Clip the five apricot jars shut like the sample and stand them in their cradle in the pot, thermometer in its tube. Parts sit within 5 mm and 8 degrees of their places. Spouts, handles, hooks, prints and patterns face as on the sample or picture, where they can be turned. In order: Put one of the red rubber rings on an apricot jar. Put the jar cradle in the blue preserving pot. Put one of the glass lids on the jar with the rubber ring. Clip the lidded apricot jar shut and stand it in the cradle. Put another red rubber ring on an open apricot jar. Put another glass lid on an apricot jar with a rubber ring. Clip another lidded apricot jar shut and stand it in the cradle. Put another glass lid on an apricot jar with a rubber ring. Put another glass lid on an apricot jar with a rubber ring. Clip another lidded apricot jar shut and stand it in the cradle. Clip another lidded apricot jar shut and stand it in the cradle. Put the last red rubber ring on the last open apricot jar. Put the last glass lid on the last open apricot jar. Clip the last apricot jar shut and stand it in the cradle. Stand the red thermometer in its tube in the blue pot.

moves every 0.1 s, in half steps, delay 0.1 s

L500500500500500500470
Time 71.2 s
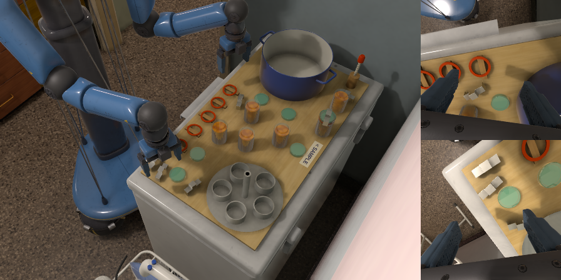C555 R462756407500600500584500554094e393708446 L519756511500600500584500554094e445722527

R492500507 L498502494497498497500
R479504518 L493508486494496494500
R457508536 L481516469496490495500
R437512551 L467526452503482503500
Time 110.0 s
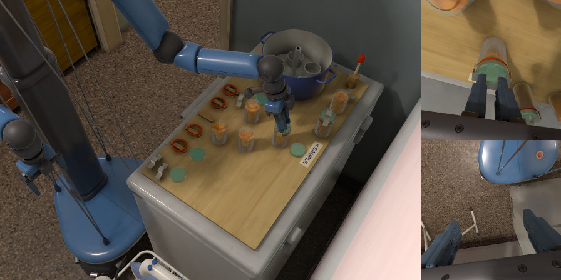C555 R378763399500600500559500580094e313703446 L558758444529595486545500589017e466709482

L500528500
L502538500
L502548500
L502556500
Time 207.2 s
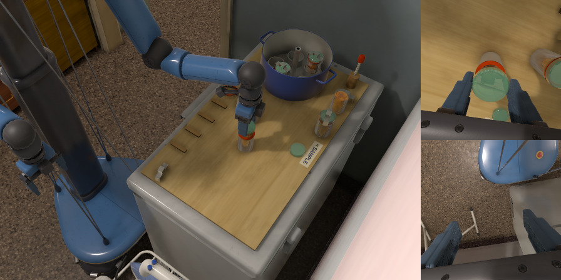C555 R378763399500600500559500580094e313703446 L527756441500600500545500589052e458712479

L500520500
L500518500
L498516500
L498514500
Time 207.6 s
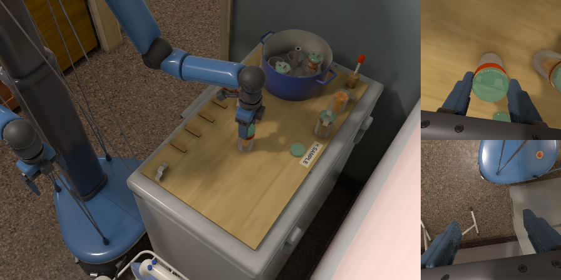C555 R378763399500600500559500580094e313703446 L527760441500600500545500589052e458713480

L500508500
hold
hold
hold
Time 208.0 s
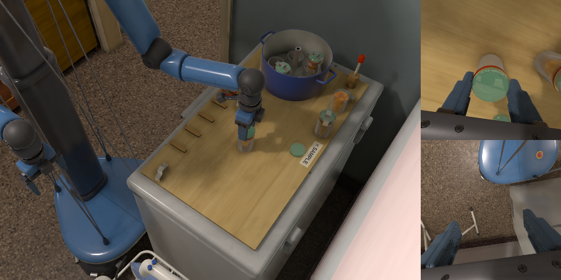C555 R378763399500600500559500580094e313703446 L527762441500600500545500589052e458713480

L500500500500498500512
hold
L500498500500500500500
hold
hold
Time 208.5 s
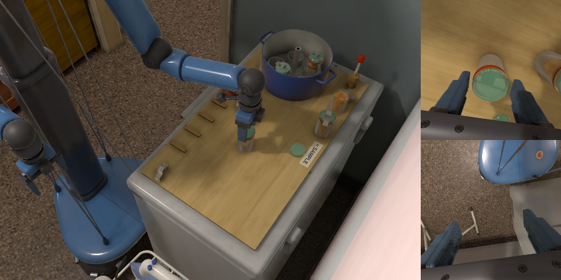C555 R378763399500600500559500580094e313703446 L527762441500600500544500590064e458713480

hold
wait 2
L496484498
L490468496
L472464489498500498500
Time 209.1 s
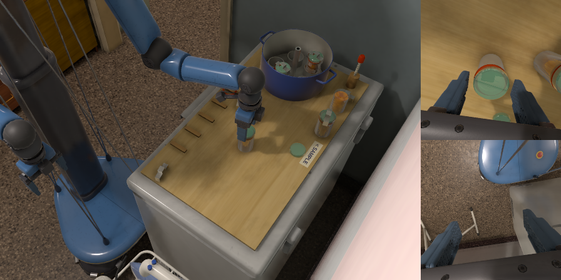C555 R378763399500600500559500580094e313703446 L527760441500600500545500590064e458713480

L451470482498500496500
L429484474498500494500
L415498467496498492500
L411508465496498492500
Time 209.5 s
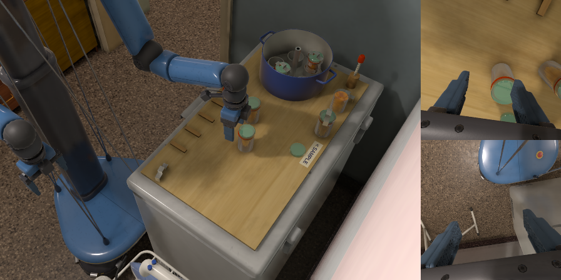C555 R378763399500600500559500580094e313703446 L514755436504600498544500590064e450716481

L411514465496500492500
L411520465494500492500
L413524467494500494500
L413524465496500494500
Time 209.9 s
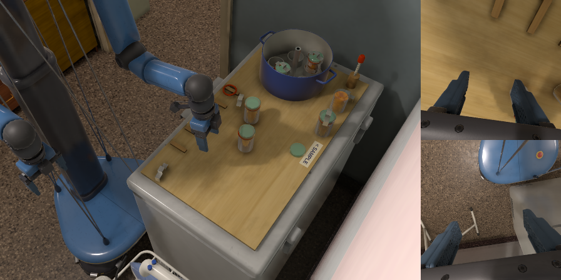C555 R378763399500600500559500580094e313703446 L495758428511599495544500590064e436720486

L413524465496500492500
L413524465496500492500
L413522467494498494500
L415522467494498494500
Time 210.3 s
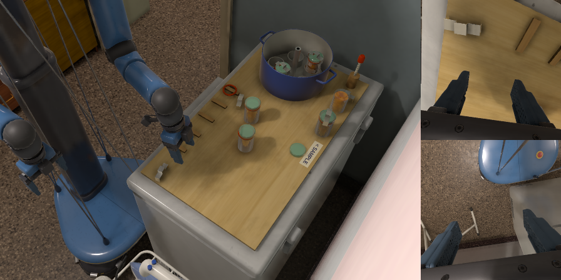C555 R378763399500600500559500580094e313703446 L475763421517598493543499590064e427722492

L423522469496500494500
L443516476498500496500
L462510485498500498500
L482506493
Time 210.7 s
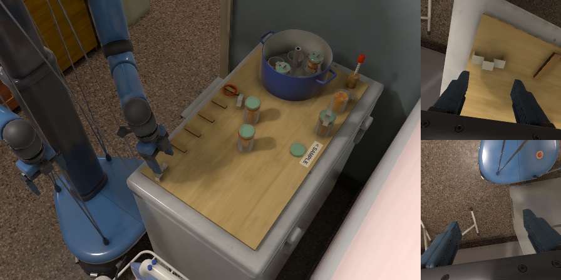C555 R378763399500600500559500580094e313703446 L461767415522597491543499590064e424722496

hold
hold
L500498500
L500500500500500500471
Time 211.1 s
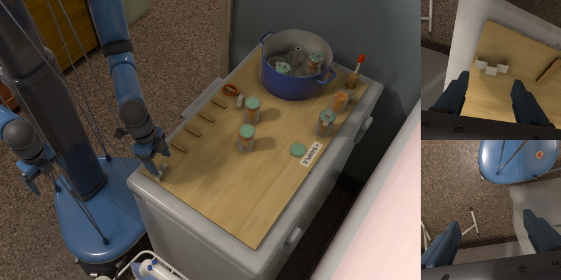C555 R378763399500600500559500580094e313703446 L459768415522597490543500590064e424722496

L500514498
L500528498500502500500
L500532500
L500530502
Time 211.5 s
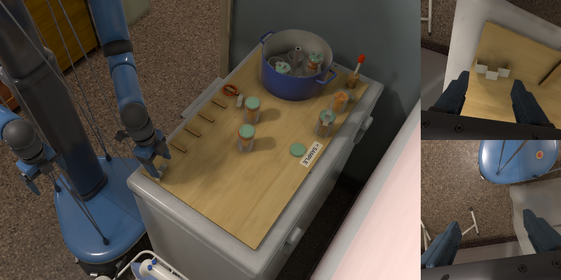C555 R378763399500600500559500580094e313703446 L459772414522597490543500590064e424722496

L500524500
L500516500
L500508500
hold
